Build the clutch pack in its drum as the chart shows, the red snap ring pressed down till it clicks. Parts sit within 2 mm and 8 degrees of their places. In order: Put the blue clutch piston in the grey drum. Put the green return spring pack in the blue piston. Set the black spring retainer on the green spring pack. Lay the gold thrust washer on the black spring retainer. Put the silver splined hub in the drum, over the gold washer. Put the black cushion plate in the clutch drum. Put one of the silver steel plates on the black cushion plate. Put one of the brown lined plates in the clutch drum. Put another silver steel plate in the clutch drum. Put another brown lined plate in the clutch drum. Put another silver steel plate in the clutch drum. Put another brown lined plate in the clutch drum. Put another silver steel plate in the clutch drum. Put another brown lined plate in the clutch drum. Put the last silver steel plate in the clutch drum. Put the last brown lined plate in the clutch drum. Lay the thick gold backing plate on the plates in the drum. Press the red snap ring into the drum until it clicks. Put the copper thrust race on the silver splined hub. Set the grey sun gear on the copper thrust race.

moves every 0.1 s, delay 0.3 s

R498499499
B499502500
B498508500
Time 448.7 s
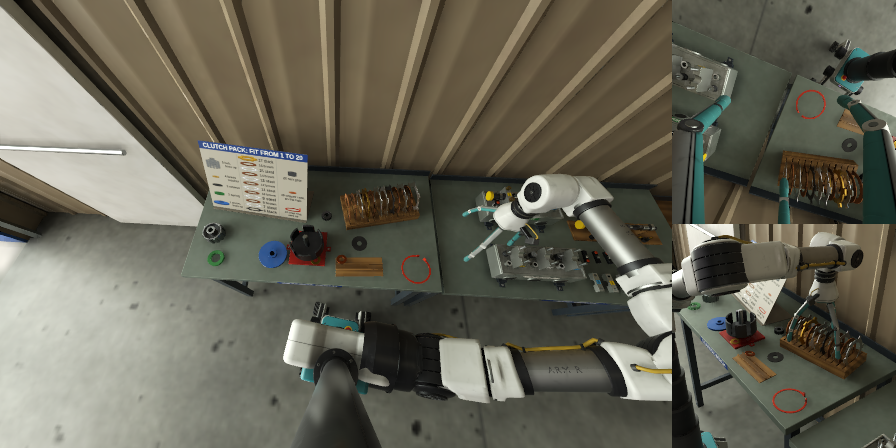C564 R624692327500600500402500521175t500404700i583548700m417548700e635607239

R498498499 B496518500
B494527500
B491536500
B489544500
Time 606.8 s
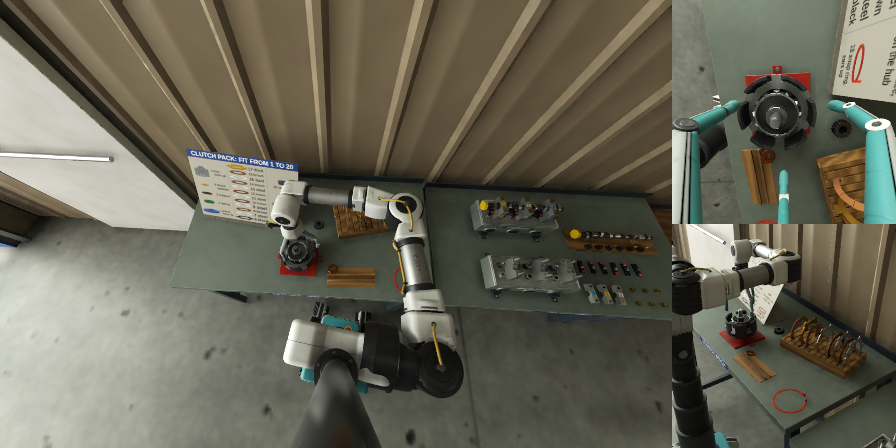C565 R465734343499600499563501578142t500423700i568539700m434538699e554655333

R553482546500523500500t500511500i490494500m511494500
R555486546500523500500t500512500i489494500m511494500
R555489547500524499500t500511500i490494500m511494500
R555490547500524499500t500512500i490494500m510494500
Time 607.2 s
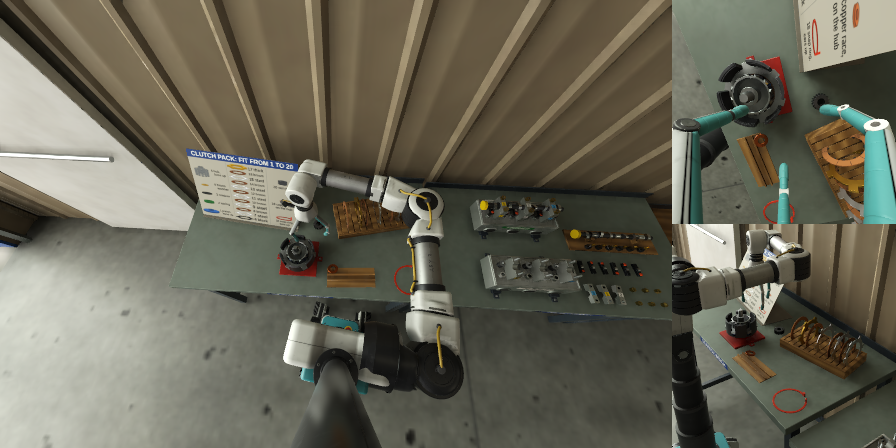C565 R480725355499600499578501562112t500437700i556532700m447530699e566650332

R555491548501524499500t500512500i490494500m510494500
R554497547501523499500t500512500i490494500m510494500
R552508545501522499500t500512500i490494500m510494500
R545524539500519499500t500512500i490494500m510494500
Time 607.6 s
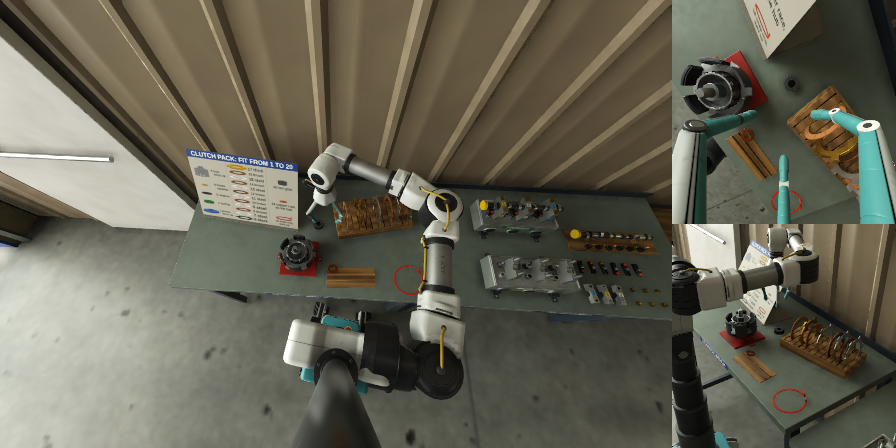C565 R496722370499600499591501541080t500454700i542524700m461523699e576649329

R534540530500515499500t500512500i490494500m510494500
R523547520501510499500t500513500i489494500m510494500
R512546510501506499500t500513500i489494500m510494500
R505540504t500512500i489494500m510494500
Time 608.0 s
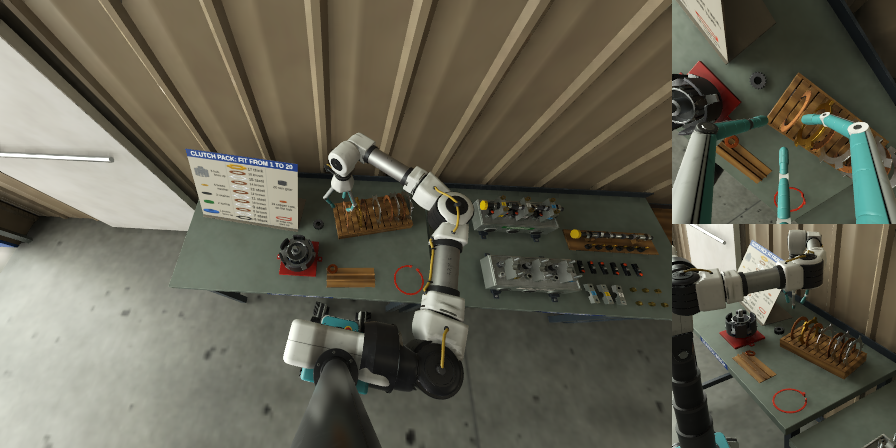C565 R510726381500600499597500523054t500468700i531518700m472516700e580650328

R501534500t500506500i490494500m504498500
R499529499t500504500i495497500m504498500
R498525499m501499500
R498519499t500507497i494496497m509495497
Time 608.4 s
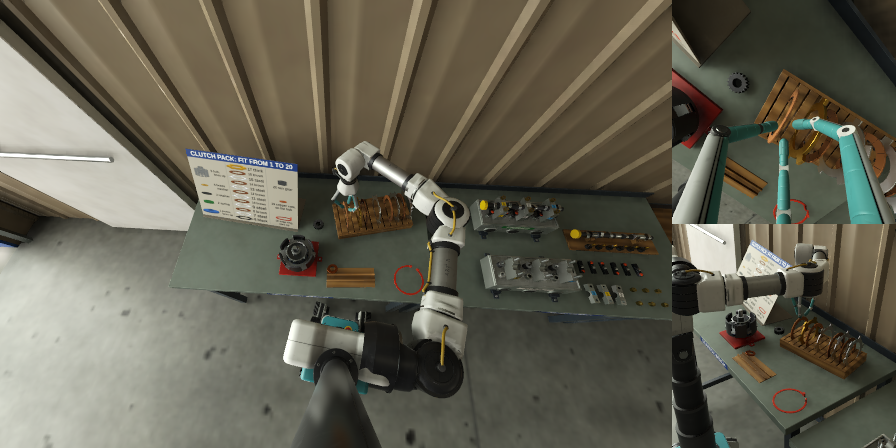C565 R514741385500600500599500516020t500485700i515509700m485508700e581658328

Rt500500499i498499500m502499500
Rt500498501
hold
hold
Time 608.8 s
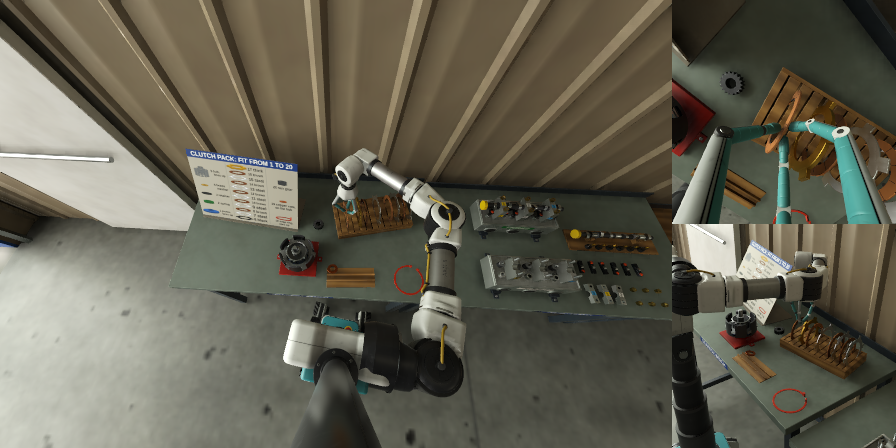C565 R514747385501600500599500516009t500490698i510506698m491505698e581662327

hold
Rt500502500i499499500m501499500
Rt500506500i495497500m504498500
Rt500506500
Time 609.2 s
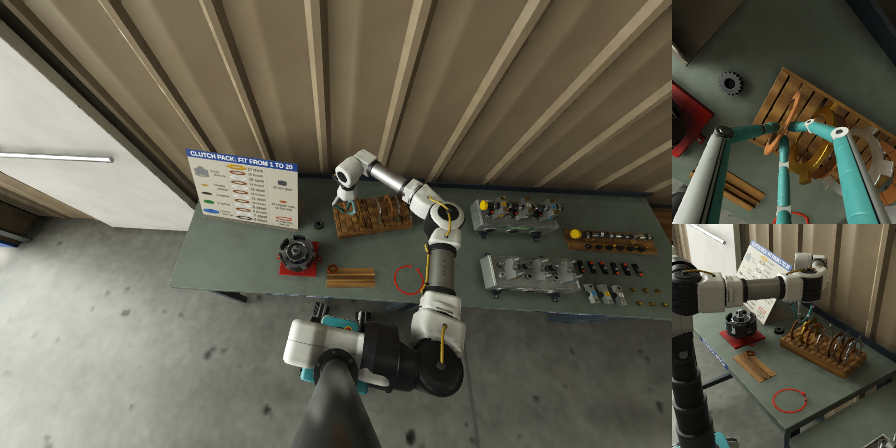C565 R514748385501600500599499516014t500486700i511507700m489507699e581662327

Rt500506500i495497500m504498500
Rt500506500i495497500m504497500
R499492499t500501499i495497500m504497500
R499483499t500504499i497498499m502498499
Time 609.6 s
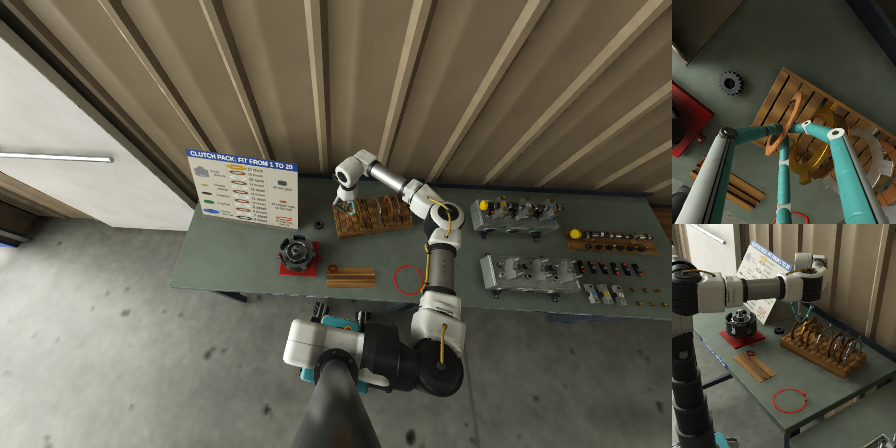C565 R514748385501600500599499516004t500492700i507504700m492505699e581662327

R499469496t500508497i493495496m507496497
R500456491t500510496i492494495m509495495
R502458475t500510497i491494496m509494496
R505469456t500506498
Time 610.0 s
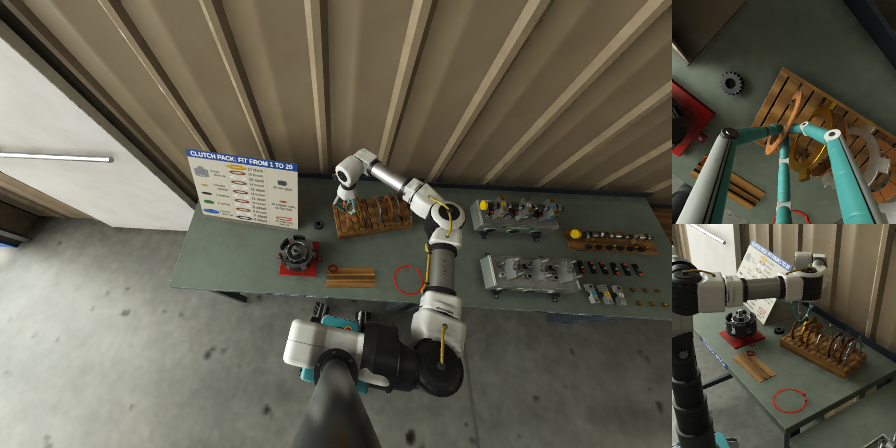C565 R514746385501600500599499516001t500493700i505503700m493504700e581661327

R506484440500501500500
R506495430t500506497
R504500427499502500500i491495496m507496497
R501503426499503500500
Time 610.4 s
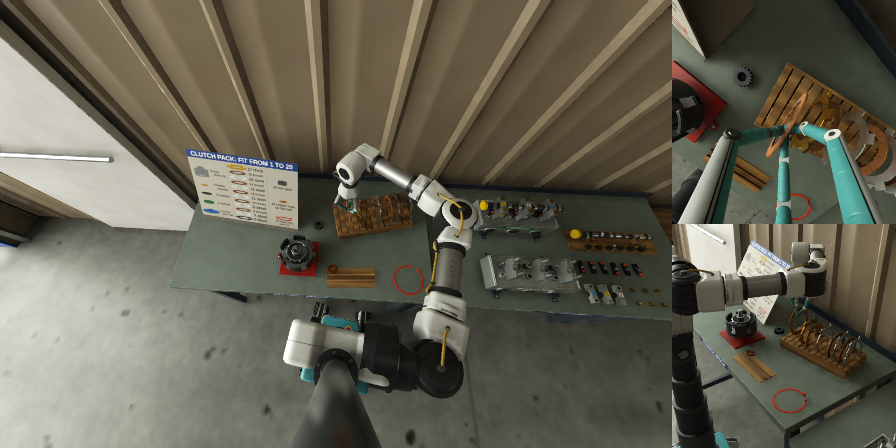C565 R515734375500600501599499516000t500497699i504502700m496502698e589655325

R498505426499505500500e522501488
R494507426499506500500e519501490
R491508426499506500500
R489509426499507500500
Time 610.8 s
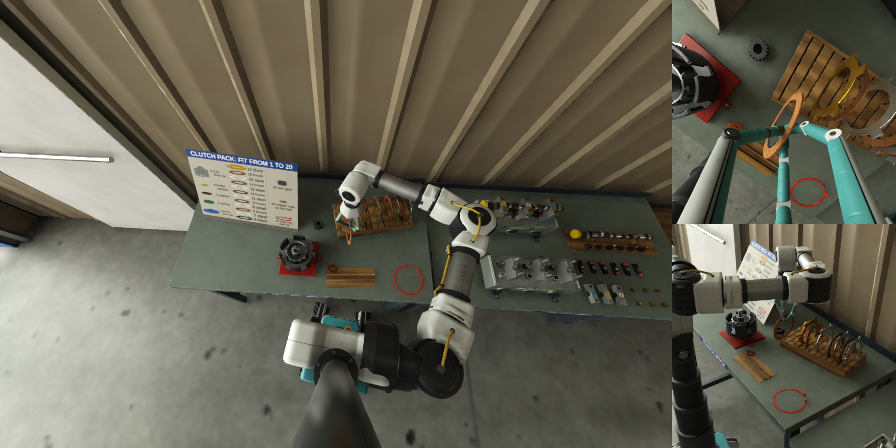C565 R516735356500600501599500514000t500496699i505503700m496502699e596654321

R488510427499507500500
R488511428499507500500t500507498
R489516438499506500500
R491522451499505500500
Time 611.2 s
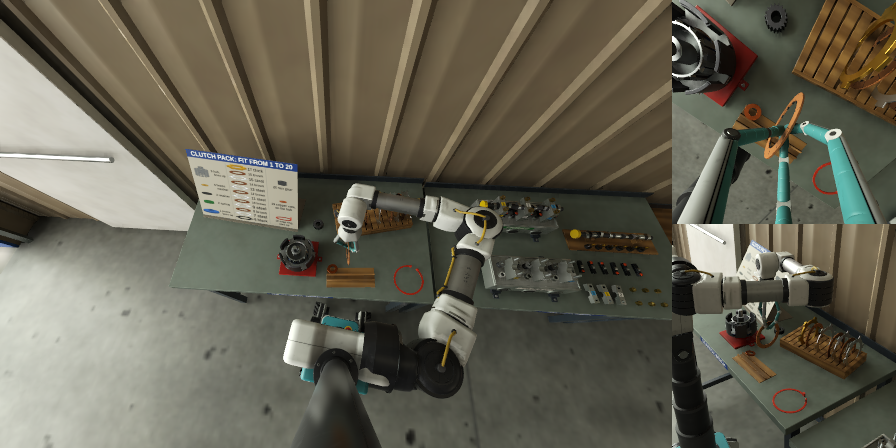C565 R513738332500600501600500506000t500496699i505503700m496502699e600656319

R494525469
R496523483
R498517492
hold
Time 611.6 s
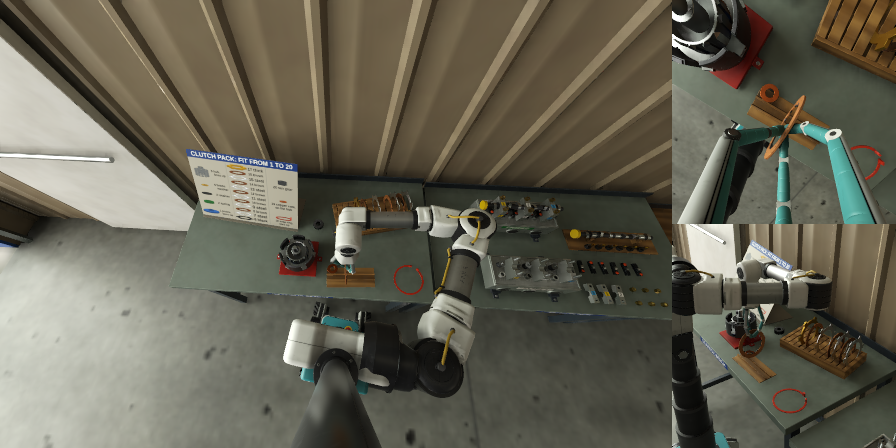C564 R511744316500600500600500500000t500496699i505503700m496502699e598660321

hold
hold
hold
R506499499t500506498i491494496m506497498
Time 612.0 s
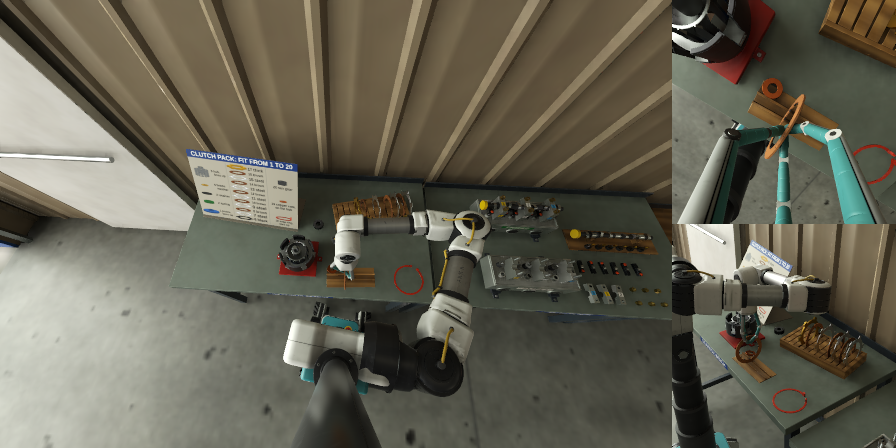C565 R510748314500600500600500500000t500496699i505503700m496502699e598663320

R513500499t500502499i495497498m502499499
R520500499t500498500i500500499m498502501
R524500499t500492500i505503500m493504501
R525501499t500492500i505503500
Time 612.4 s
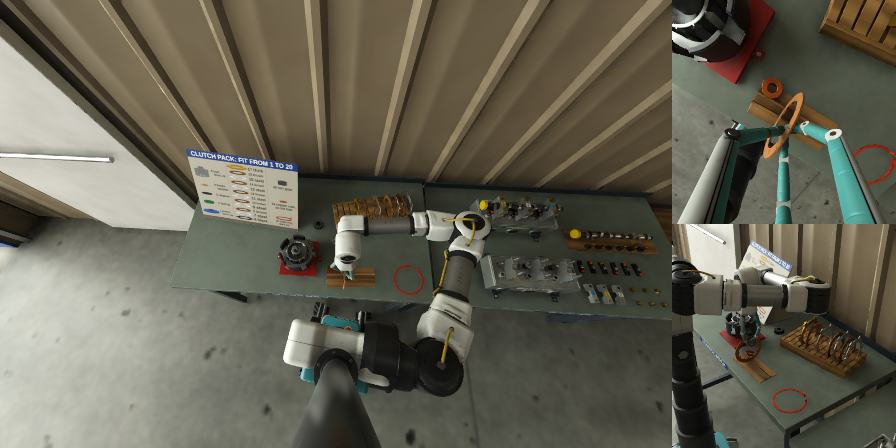C565 R511749314500600499600500500000t500496699i505503700m496502699e598663320

R526502499e526494482
R529505499
R532508500
R535515499
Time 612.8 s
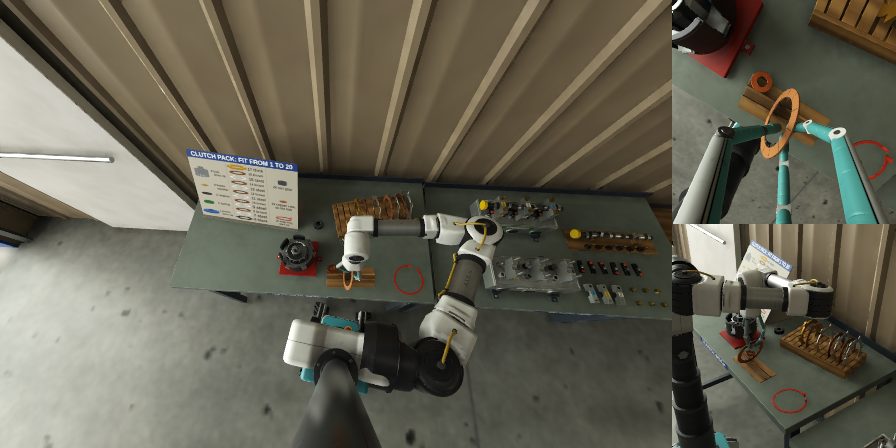C565 R519749314500600500600500500012t500487700i511506700m489506700e607662315

R536522499
R535529499
R532534499
R528538500
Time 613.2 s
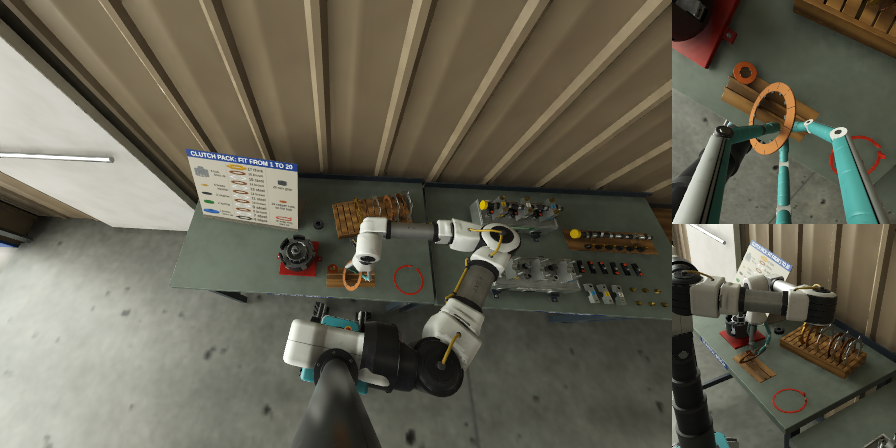C564 R528752314500600500600500500013t500487700i511506700m489506700e614662310

R523540500m500500499
R517536499
R511529499t500499499i502501499m498501499
R506519499t500493500i507504500m493504500
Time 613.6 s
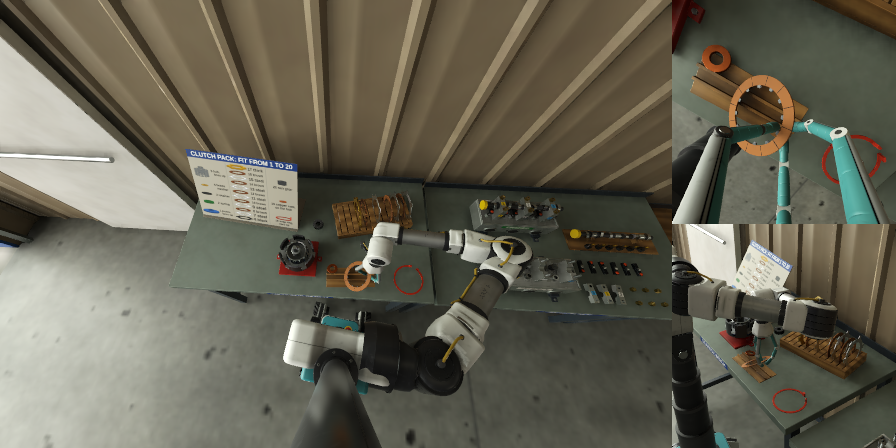C564 R538764314500600499600500500014t500486700i511507700m488507700e622667300

Rt500490500i509505500m490505500
Rt500493500m491505500
Rm497501500
Rm501499500
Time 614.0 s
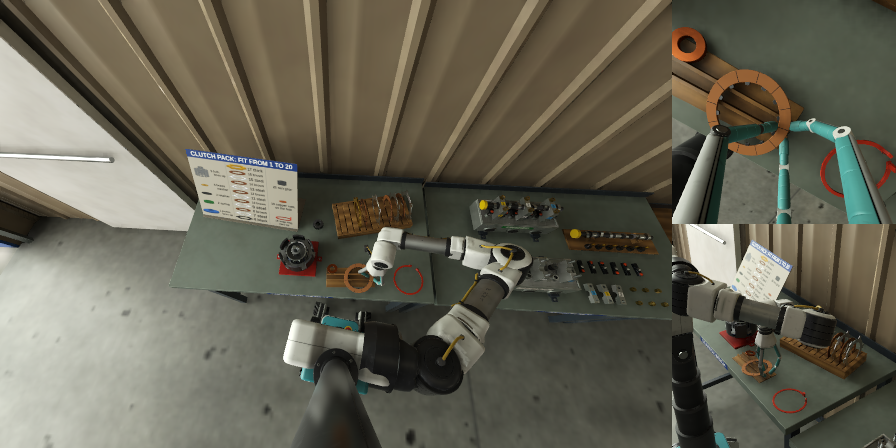C564 R541771314500600499600500500024t500481700i515509700m484510699e624670298

R498498499
R496490499m502499500e499492502
R492482499t500497500i503501500m498502500e497489505
R485482499501495499500t500491500i508504500m492505500
R479489499500490500500t500486500i512507500m488507500
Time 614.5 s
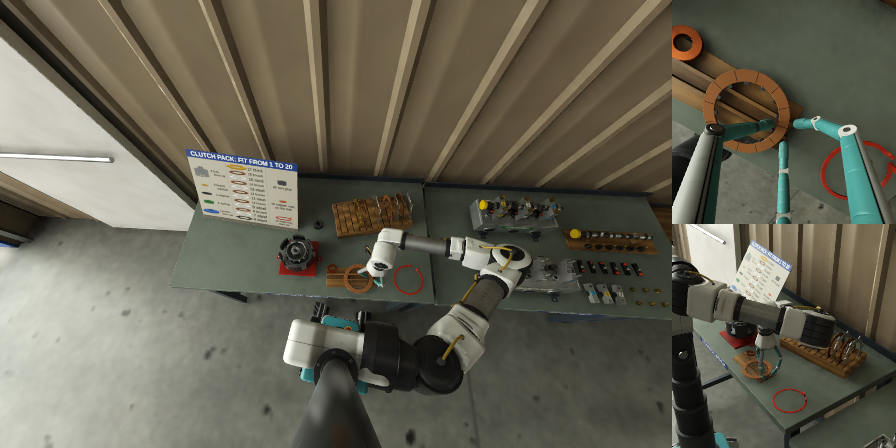C564 R542772314500600499600500500034t500477699i520512700m479511699e624671297

R474496499500485500500t500484500i514508500m486508500
R472500500500482500500t500484500i515509500m485508500
R471501499500480500500t500484500i515509500m485509500
R472501499500480500500t500484500i515509500m485509500
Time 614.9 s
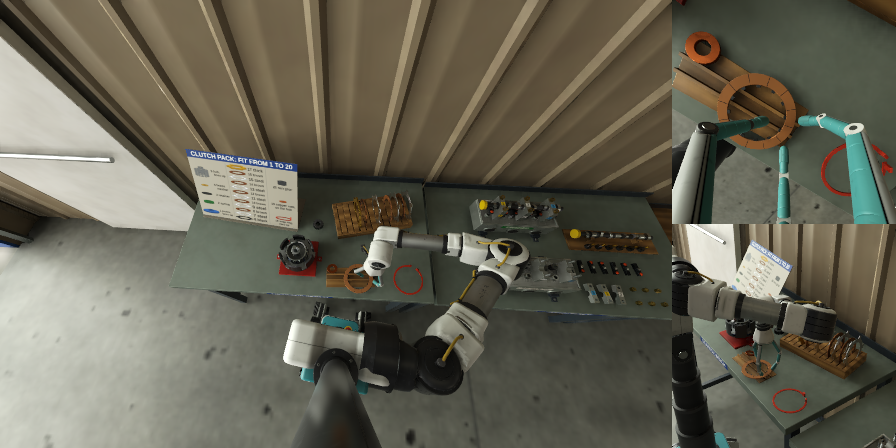C564 R538768314500600500600500505057t500464699i530517700m470517699e621668301

R476501499500482500500t500484500i515509500m485509500
R482500499500486500500t500483500i515508499m485508500
R488500499t500483500i515508499m485508500
Rt500486500i513507500m487507500
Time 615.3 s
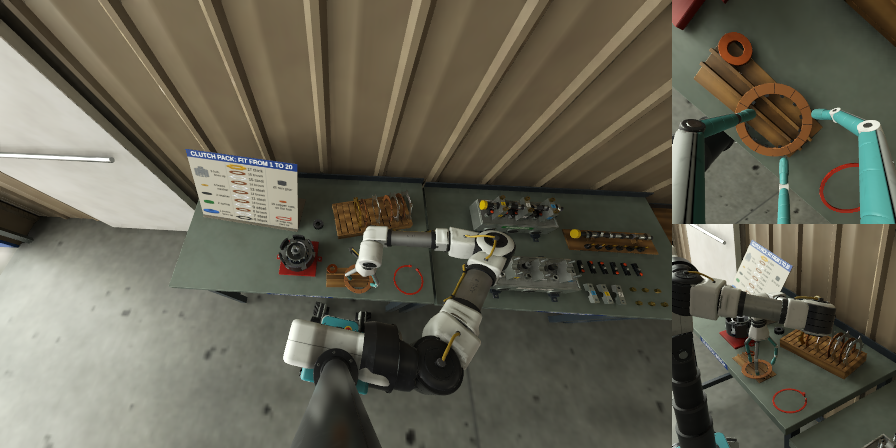C564 R529768314500600500596500527107t500440700i552530700m448530700e613669309

hold
Ri503502500
hold
hold
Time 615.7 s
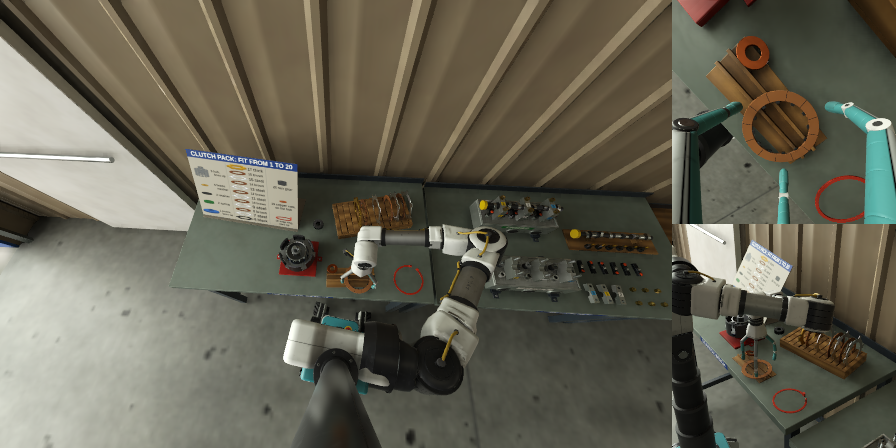C564 R526769314500600500594500534146t500421700i569540700m431539700e611670311

R499504496500503500500
R499509493500506500500
R499514493500507500500
R499517495
R499513497
R499508498
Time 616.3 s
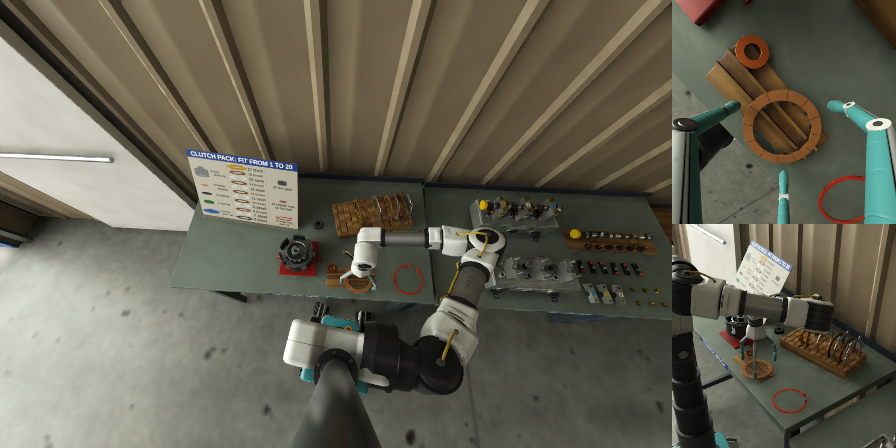C564 R526771313500600500595500530147t500420700i570540700m430540700e611671310

hold
Rt500502500i498499500m502499500
Rt500508500i493496500m507496500
Rt500511500i490494500m510495500
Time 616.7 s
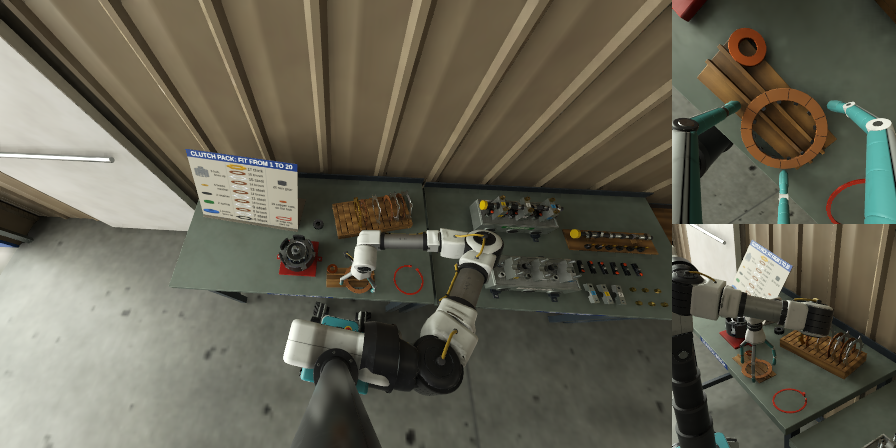C564 R526774312500600500596500528147t500420700i570540700m430540700e610674310

Rt500501500i498499500m502499500
Rt500506501i492495501m508495501
Rt500508500i490494501m510494501
hold
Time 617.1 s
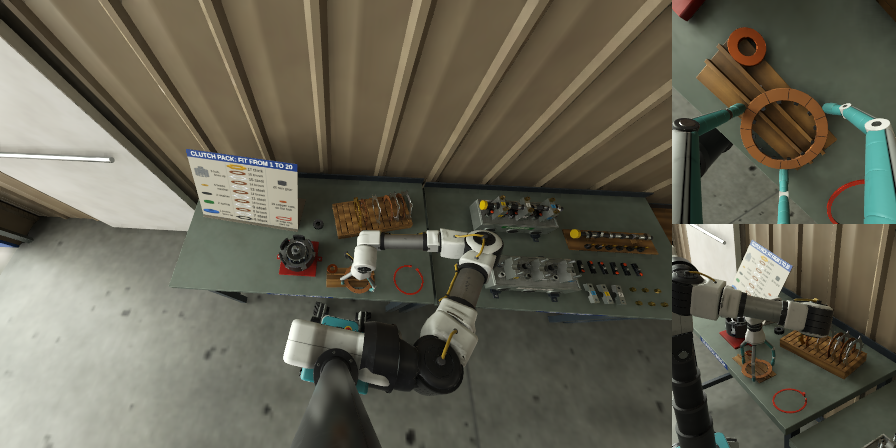C564 R526774312500600500596500528129t500429700i562535700m438536700e610674310

Rt500506500
R498497499
R498489499
R496478500
R491462503501501499500
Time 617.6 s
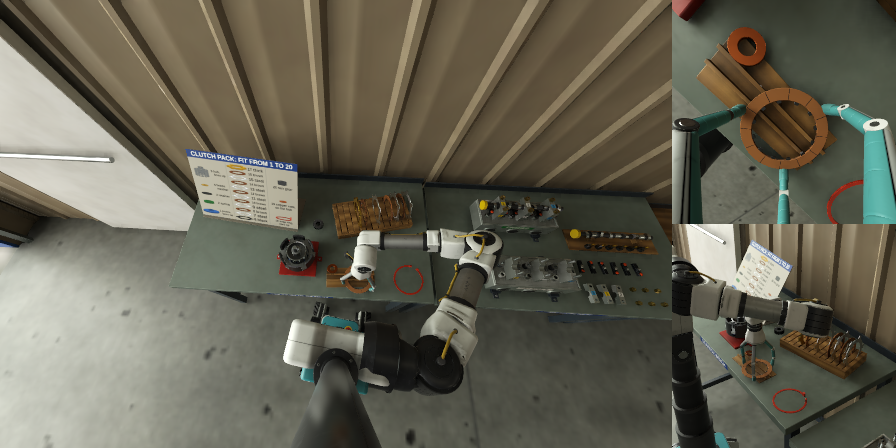C564 R526774312500600500596500528126t500431699i560534700m440535700e610674310

R482449506500503499500e491473513
R468444510500504499500e478472522
R455446515500506500500e464474528
R444453518500507500500
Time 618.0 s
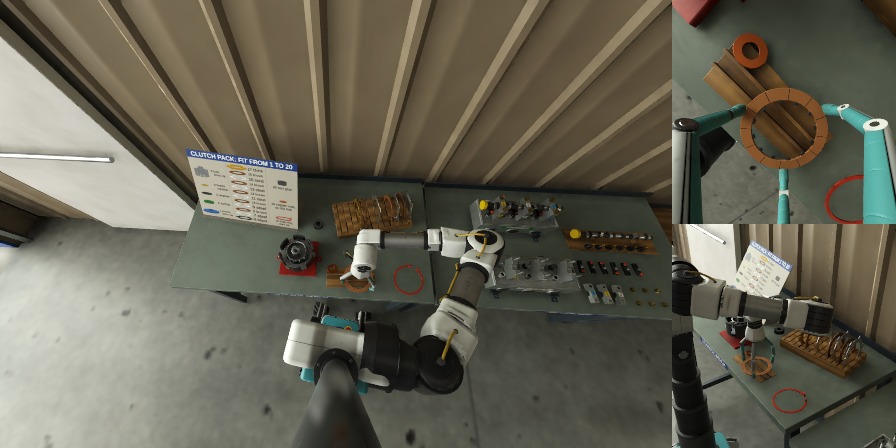C564 R525768312500600500596500527126t500431699i560534700m440535700e609670311

R437459521500508500500
R433463522500509500500
R431465523500509500500
R431466523500509500500
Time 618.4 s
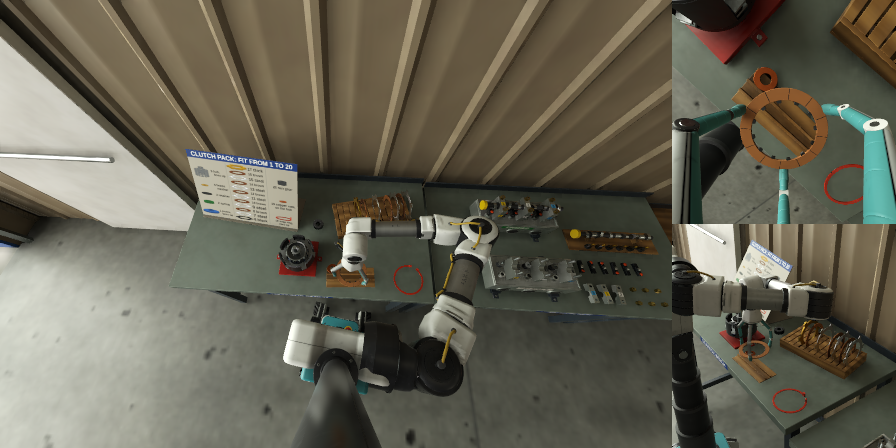C564 R515754316500600500597500523126t500431699i560534700m440535700e601664318

R430467523500509500500
R431468523500509500500i491496501m509496501
R430469523500510501500
R430477523501510501500
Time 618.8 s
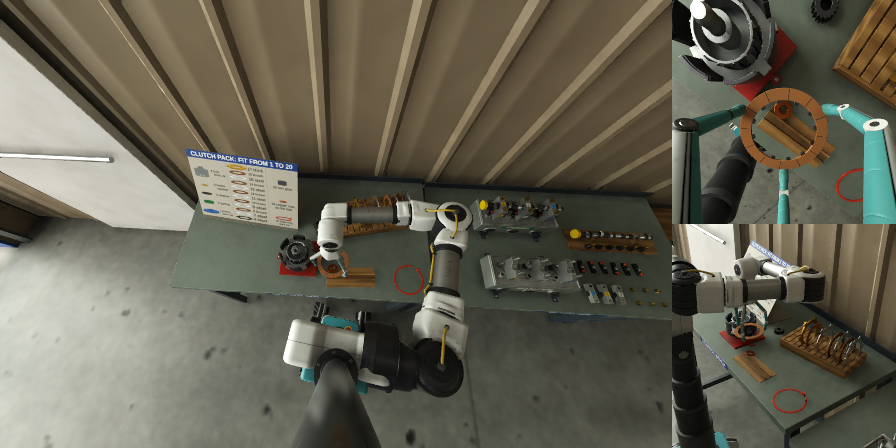C565 R495743324501600500599499514126t500431699i560534700m440535700e583660327

R431489523501509501500
R441513519501508500500
R454532514501506500500
R471541508
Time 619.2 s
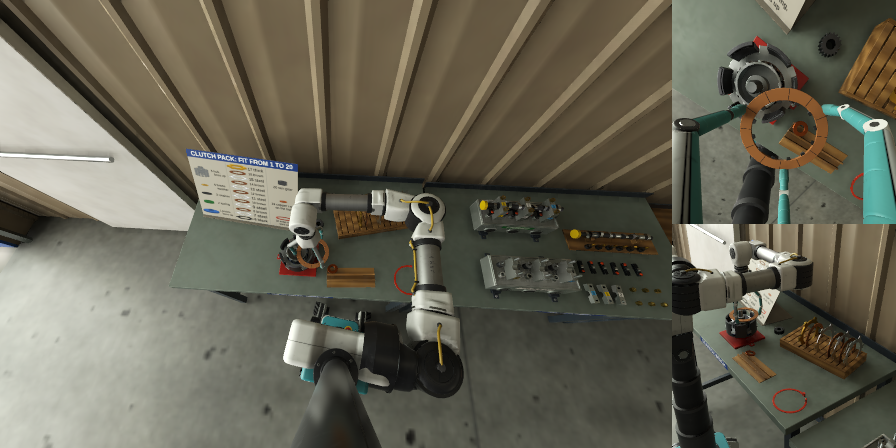C565 R475734331501600499600499503126t500431699i560535700m440535700e563656332

R485537504501502501500
R493525501
hold
hold
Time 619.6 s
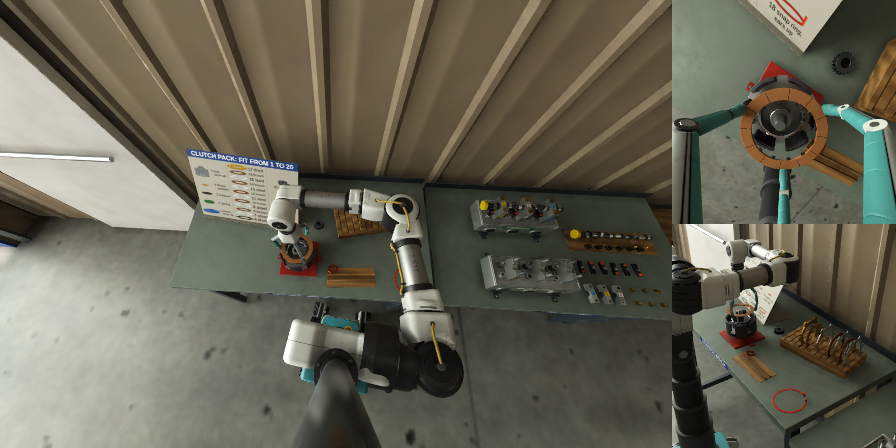C565 R461740336501600499600499496126t500431699i560535700m440535700e548660332

hold
hold
hold
R501501500
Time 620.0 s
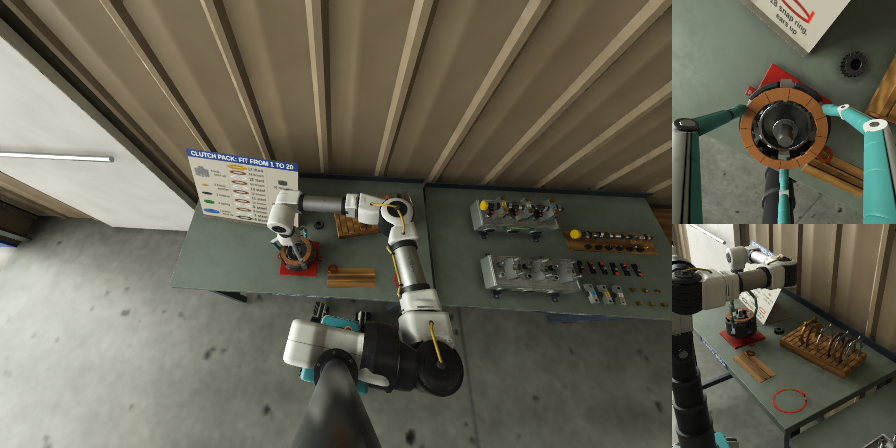C565 R459747337500600500600500496126t500431699i560535700m440535700e547664332

R501502500500499501500
R501504500
R501504500499499501500
R501506500499499501500
R500507500
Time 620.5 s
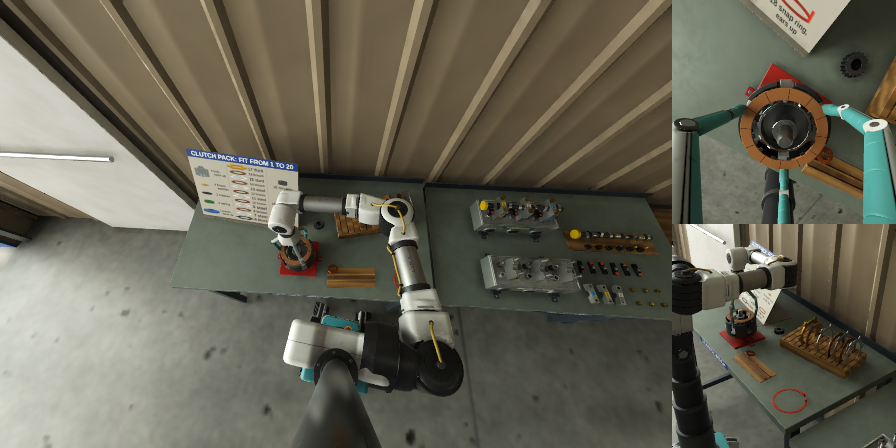C565 R459747337500600500600500496126t500431699i560535700m440535700e547664332

R500509499
R500511499
R500515499
R500518499
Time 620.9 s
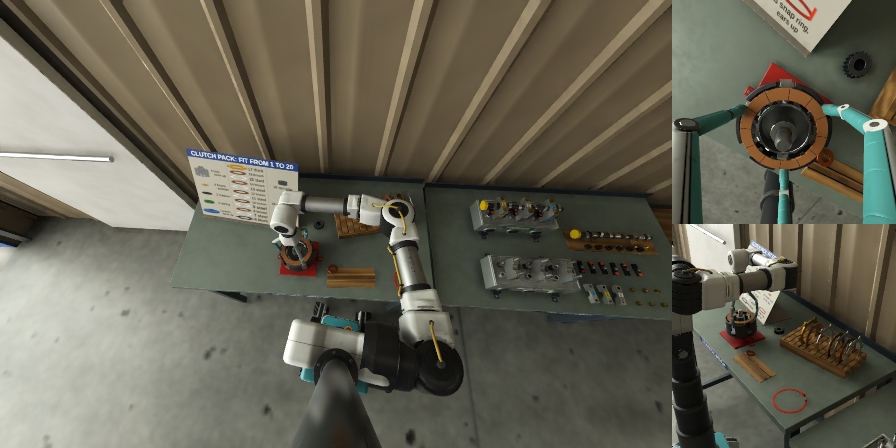C565 R459750337499600499600501497126t500431699i560535700m440535700e548666332

R499519499
R499516499
R499511499
hold
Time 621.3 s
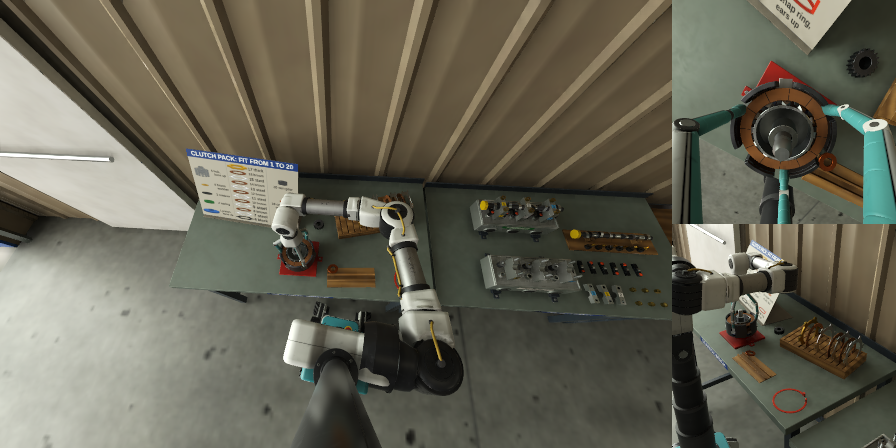C565 R459754337499600499600501497126t500431699i560535700m440535700e548667331

hold
hold
Rt500503500i496498500m504498500
Rt500499500i500500501m500500501
